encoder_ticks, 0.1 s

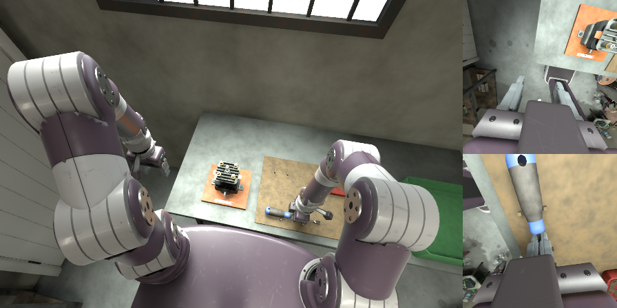R joints 0 38 70 71 -18 0 -71, 333 -189 826, 0 0 -100, 100 -2 0, 6. L joints 31 0 41 113 0 27 -31, 300 333 1084, -1 0 -100, 0 -100 0, 60. Torso joints 857. Base. Camera 11 15 1720, 54 11 -84, 21 -98 0
2049,2485,2849,2858,1840,2047,1242,6,2400,2048,2517,3330,2046,2350,1700,60,857,0,0,2048

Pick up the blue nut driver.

2049,2485,2850,2858,1840,2046,1242,0,2400,2047,2517,3331,2046,2350,1700,60,857,0,0,2048
